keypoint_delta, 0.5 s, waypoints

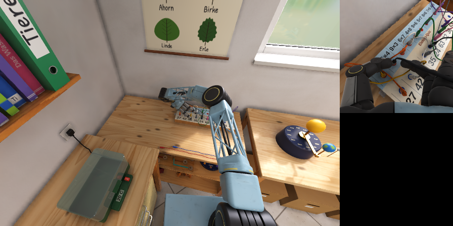R 149 849 895, 68 70 22, 39 -10 -92, 19, tips 0 -22 158, 30 123 158, 0 20 160, -30 123 158. Base. Camera 931, 0 72 70, 100 0 0

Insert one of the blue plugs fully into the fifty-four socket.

R471322484402562453401563462t500501500i500502498m500499500r500502498 B500500500
